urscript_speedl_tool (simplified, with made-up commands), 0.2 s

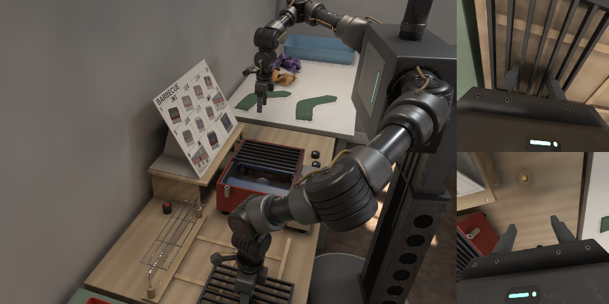R 155 667 1428, 0 100 0, 32 0 95, 70. L 65 844 618, 0 100 0, 31 0 95, 52. Base. Camera 859, 1 53 85, 100 -2 0

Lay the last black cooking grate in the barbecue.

right: speedl(in_tool([0.000, 0.000, 0.000, 0.00, 0.00, 0.00]), a=5)
right: rq_move(92)
left: speedl(in_tool([0.002, 0.014, -0.051, 0.00, 0.00, 0.00]), a=5)
left: rq_move(162)
set_base([0.000, 0.000, 0.00])
